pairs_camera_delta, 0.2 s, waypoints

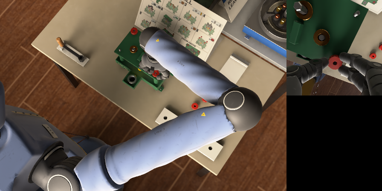R 53 -102 1618, 4 28 96, 96 26 -12, 21, tips 0 -23 176, 15 20 177, -15 20 177. Base. Camera 2509, -5 -27 -96

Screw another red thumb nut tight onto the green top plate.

position x=+1 y=+0 z=-1 rotation rx=+1.2 ry=+6.7 rz=+23.1 grip=-15 thumb thumb_x=+0 thumb_y=+16 thumb_z=-6 index index_x=+0 index_y=-10 index_z=-4 middle middle_x=+0 middle_y=-10 middle_z=-3 | base forward=+0 left=+0 turn_left=+0.0
